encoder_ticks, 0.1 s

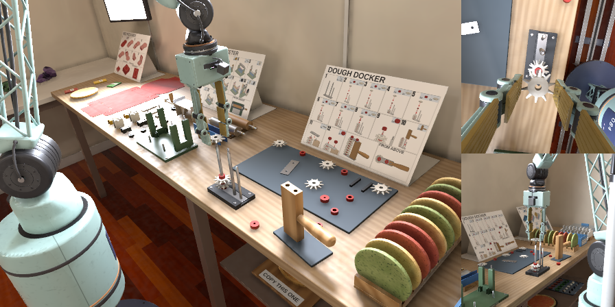R joints 27 11 127 0 43 -117, 489 -234 213, 0 0 -100, -100 0 0, 54. Torso joints 88. Camera -23 -1017 672, 50 71 -50, 76 -63 -13
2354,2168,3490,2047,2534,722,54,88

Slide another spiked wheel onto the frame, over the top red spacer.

2354,2170,3493,2048,2528,721,45,88
